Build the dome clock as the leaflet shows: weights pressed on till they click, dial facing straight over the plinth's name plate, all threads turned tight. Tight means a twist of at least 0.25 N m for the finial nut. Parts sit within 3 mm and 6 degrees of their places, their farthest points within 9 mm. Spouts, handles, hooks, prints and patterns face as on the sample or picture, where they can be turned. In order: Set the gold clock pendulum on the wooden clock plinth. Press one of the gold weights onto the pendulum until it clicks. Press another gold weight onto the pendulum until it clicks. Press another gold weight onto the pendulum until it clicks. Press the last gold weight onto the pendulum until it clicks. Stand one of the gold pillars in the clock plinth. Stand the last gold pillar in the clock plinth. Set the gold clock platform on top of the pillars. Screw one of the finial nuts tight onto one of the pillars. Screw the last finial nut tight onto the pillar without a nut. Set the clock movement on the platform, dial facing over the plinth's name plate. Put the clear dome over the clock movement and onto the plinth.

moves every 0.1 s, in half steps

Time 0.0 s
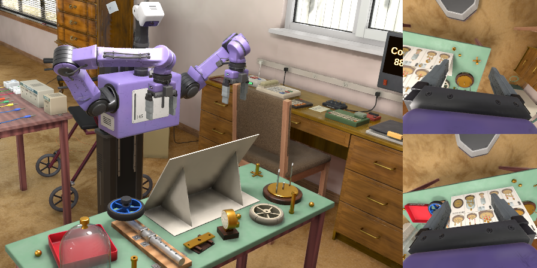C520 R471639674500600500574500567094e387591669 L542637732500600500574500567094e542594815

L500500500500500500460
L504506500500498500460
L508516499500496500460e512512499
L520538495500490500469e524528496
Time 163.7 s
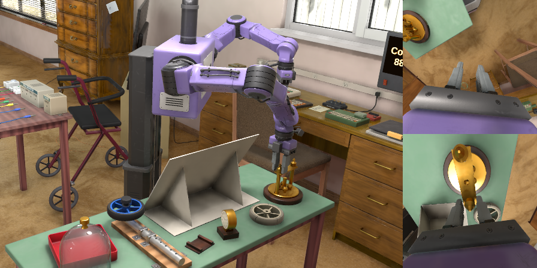C520 R586686670501600499580499440031e550585610 L595639757501600501494499600032e544573823

R500500500500366502500
R500498500500364502500
R498500500500364502500
R498500500500366502500
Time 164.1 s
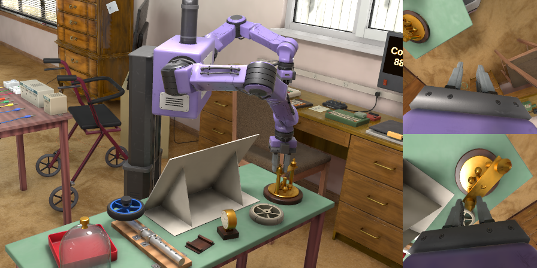C520 R586686670501600499599500515031e550583612 L595639757501600501494499600032e544573823

R500500500500366502500
R500500500500366502500
R500500500500366502500
R500500500500366502500
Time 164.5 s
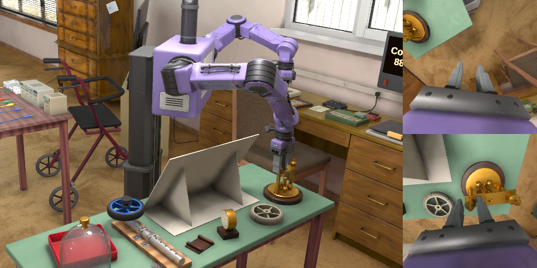C520 R586686670500600499559500580031e550581613 L595639757501600501494499600032e544573823

R500498500500372502500
R500498500500410502500
R500500500500452500500
hold
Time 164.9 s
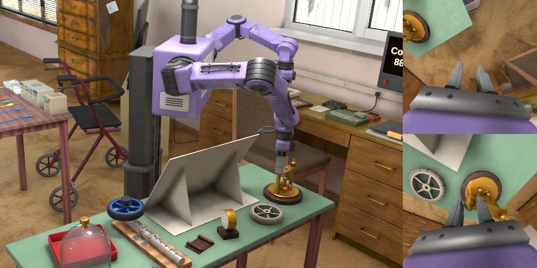C520 R586685670500600499514501599031e551580613 L595639757501600501494499600032e544573823

R500500500500496500481
hold
hold
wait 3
R500500502500544500500
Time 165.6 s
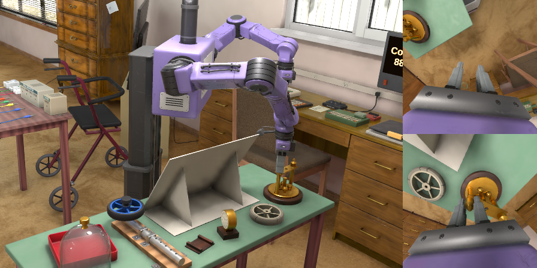C520 R586686670500600499513501599021e551580613 L595639757501600501494499600032e544573823

R500500502500586500500
R500500500500620498500
R500500500500630498500
R500500500500634498500e498506494
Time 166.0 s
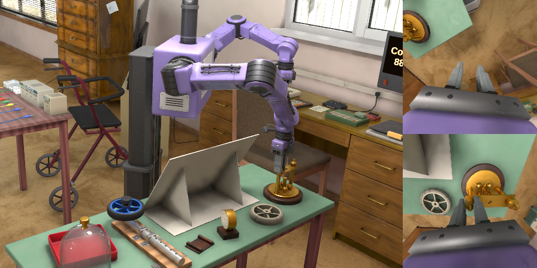C520 R586686670500600499565501576021e550581613 L595639757501600501494499600032e544573823

R500500500500634498500
R500500500500634496500
R500498500500634496500
R500498500498634496500
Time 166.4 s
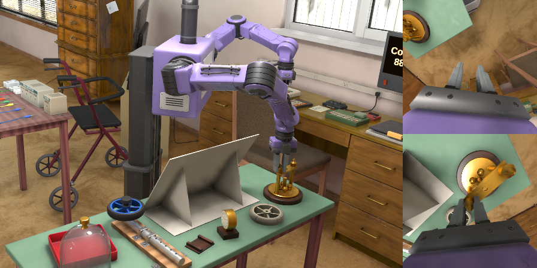C520 R586686670500600499600500507021e550583612 L595639757501600501494499600032e544573823

R500498500500634496500
R500498500498634496500
R500498500498634496500
R500498500498634496500
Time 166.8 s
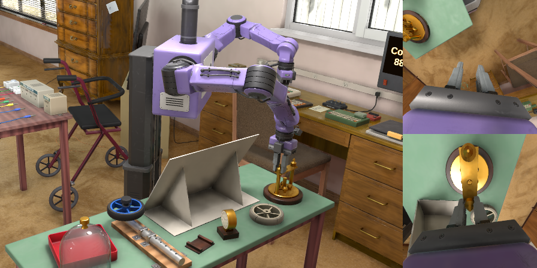C520 R586686670499600499575500434021e550585610 L595639757501600501494499600032e544573823

R500498500498634496500
R500498500498634496500e498504496
R500498500498634496500
R500498500496634496500
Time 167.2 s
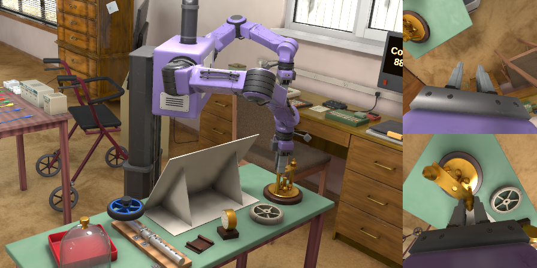C520 R586686670500600500507500400021e549587609 L595639757501600501494499600032e544573823

R500498500496634498500
R498498500496634498500
R498498500498634498500
R500498500498634498500
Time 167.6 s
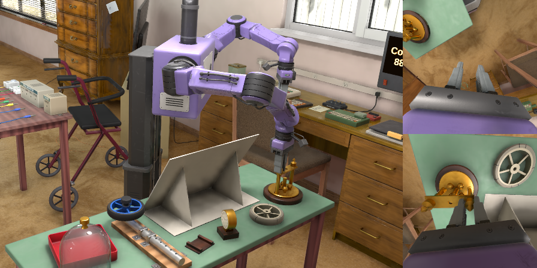C520 R586686670500600499435499424021e549590607 L595639757501600501494499600032e544573823

R500498500498634500500
R500498500498632500500
R498498500498634500500
R498498500498634500500
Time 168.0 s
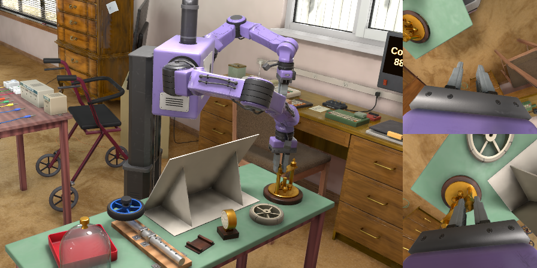C520 R586686670499600499400499492021e548593606 L595639757501600501494499600032e544573823

R498498500498628500500
R500498500498590500500
R500498500498548500511
R500498500498520500500
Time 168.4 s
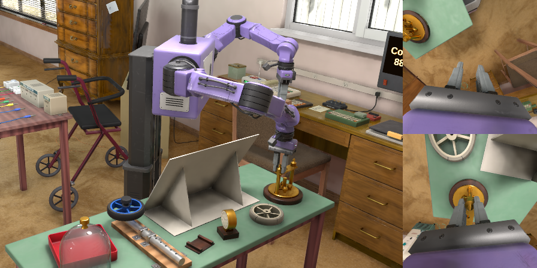C520 R586686670499600499412500548023e547596605 L595639757501600501494499600032e544573823

R500498500498502500500
R498500500500460500500
R498500500500416500500
R498500500500382502500
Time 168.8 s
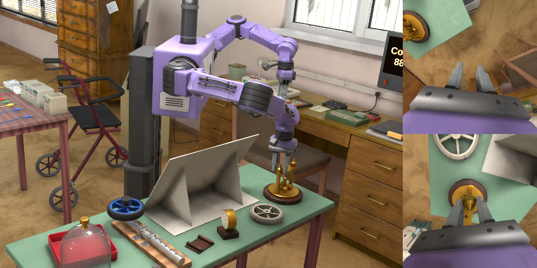C520 R586685670499600499406500533032e548595605 L595639757501600501494499600032e544573823

R500500500500370502500
R500500500500366502500
R500500500500366502500
R500500500500366502500
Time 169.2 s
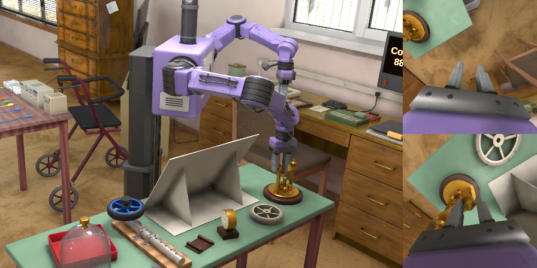C520 R586686670500600498409499458032e549592607 L595639757501600501494499600032e544573823

R500500500500366502500
R500500498500366502500
R500498498500366502500
R500498500500366502500
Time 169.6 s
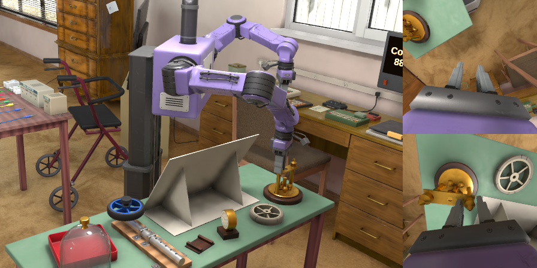C520 R586686670500600498466498406032e549588609 L595639757501600501494499600032e544573823

R500498500502366502500
R500500500502366502500
R500500500500366502500
R500500500500366500500
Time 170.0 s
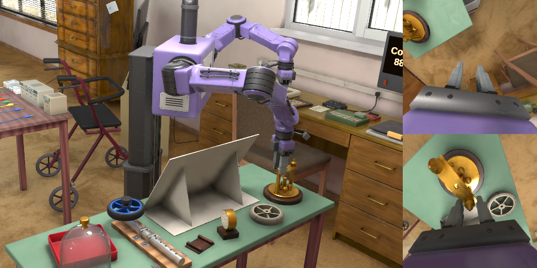C520 R586685670500600498542498409032e550586610 L595639757501600501494499600032e544573823

R500500500500366500500
R500500500500366502500
R500500500500366502500
R500500500500366502500
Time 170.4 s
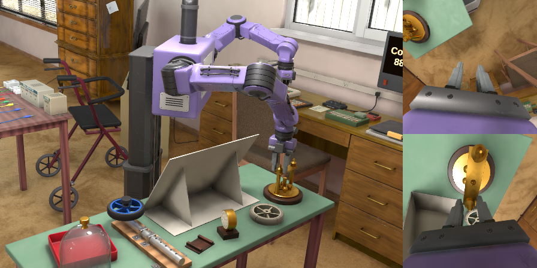C520 R586685670501600499594499466032e550583611 L595639757501600501494499600032e544573823

R498500500500366502500
R500498500500366502500
R500498500500366502500
R500500500500366502500
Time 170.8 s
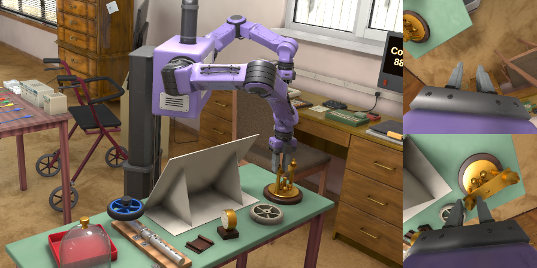C520 R586685670501600499590500543032e550581612 L595639757501600501494499600032e544573823

R498500500500364502500
R500500500500364502500
R500500500500372502500
R500500500500410502500
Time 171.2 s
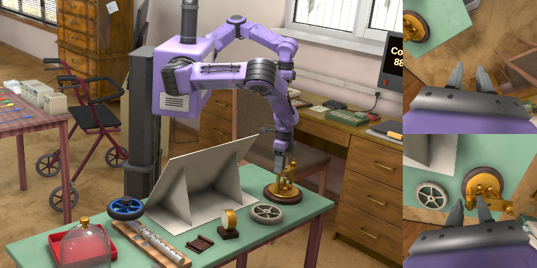C520 R586685670500600500534500594032e551580613 L595639757501600501494499600032e544573823

R500500500500452502500
hold
R500500500500496500480
hold
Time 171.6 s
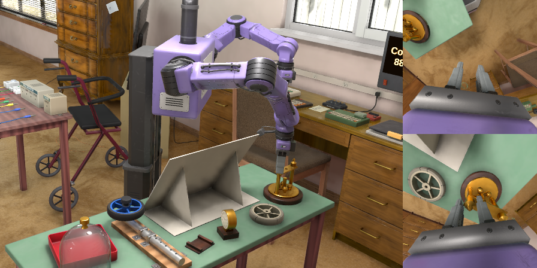C520 R586686670499600499513501599026e551580614 L595639757501600501494499600032e544573823

hold
hold
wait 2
R500500500500546498500
R500500500500592498500
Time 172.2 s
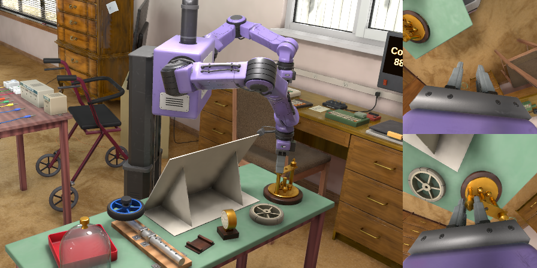C520 R586686670500600499518501598021e551580614 L595639757501600501494499600032e544573823

R500500500500626498500
R500500500500636498500
R500500500500638496500
R500500500498640496500e500504498
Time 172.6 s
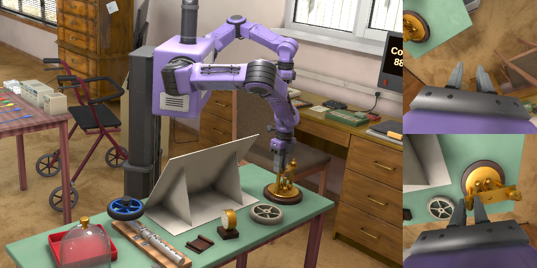C520 R586686670499600500581501559021e550582612 L595639757501600501494499600032e544573823

R500500500498640496500
R500500500498640496500
R500500500500638496500
R500500500498640496500
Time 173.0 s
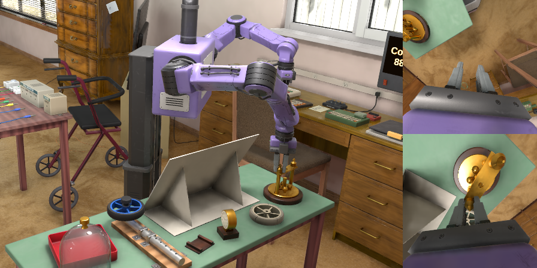C520 R586686670500600499598500481021e550583611 L595639757501600501494499600032e544573823

R500500500498640496500
R500500500498640496500
R500498500498640496500
R500498500498640496500
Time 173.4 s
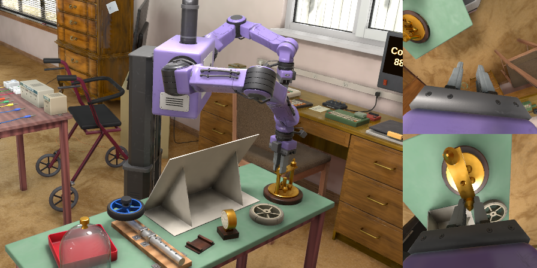C520 R586686670500600499553500415021e550586610 L595639757501600501494499600032e544573823

R500498500498640496500
R500498500496640498500e500510498
R500498500496640498500
R500498500496638498500
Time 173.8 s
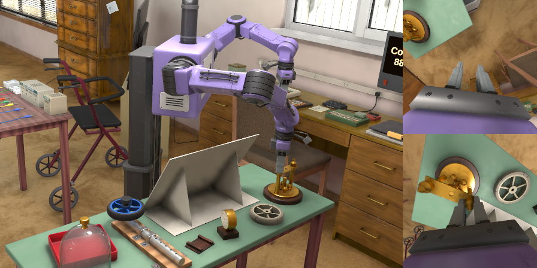C520 R586686670500600499474499403021e549588608 L595639757501600501494499600032e544573823

R500498500496638498500
R500498500498640498500
R498498500498640500500
R498498500498632500500
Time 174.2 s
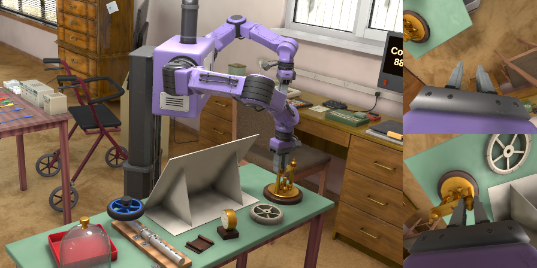C520 R586686670500600499412499452021e549591607 L595639757501600501494499600032e544573823

R500498500498594500500
R500498500498552500511
R500498500498522500500
R498498500
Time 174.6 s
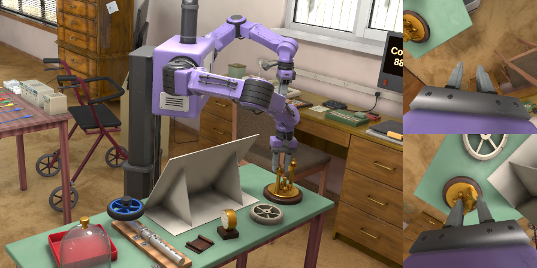C520 R586685670499600499400499493032e548593606 L595639757501600501494499600032e544573823

R498498500500492500500
R498498500500474500500
R500498498500438500500
R500500500500406500500
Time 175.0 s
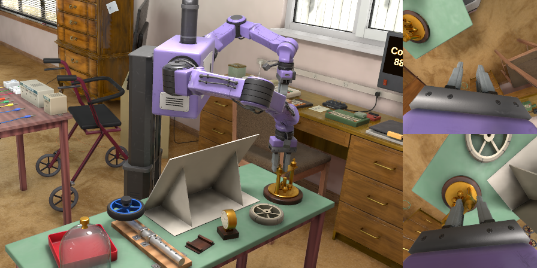C520 R586685670500600498402499480032e548592606 L595639757501600501494499600032e544573823

R500500500500382502500
R500500500500372502500
R500500500500370502500
R500498498500370502500
